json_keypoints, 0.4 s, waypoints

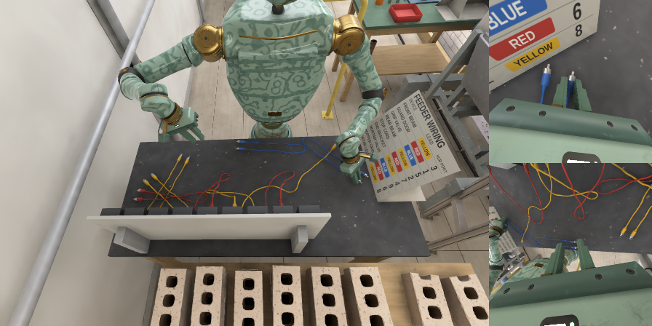R 368 -288 313, -1 35 -94, 6 -94 -35, 26. L 395 346 15, 34 38 -86, 74 -68 -1, 13. Base. Camera 859 -70 969, -51 -7 -86, -1 100 -7
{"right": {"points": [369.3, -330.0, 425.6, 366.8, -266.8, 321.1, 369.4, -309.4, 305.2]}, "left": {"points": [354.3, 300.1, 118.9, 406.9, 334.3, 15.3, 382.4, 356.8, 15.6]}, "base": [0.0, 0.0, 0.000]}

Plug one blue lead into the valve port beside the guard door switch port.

{"right": {"points": [370.0, -329.1, 425.9, 367.4, -266.0, 321.3, 370.1, -308.7, 305.4]}, "left": {"points": [353.7, 300.3, 132.5, 400.1, 339.3, 28.5, 385.2, 352.9, 28.9]}, "base": [0.0, 0.1, 0.000]}
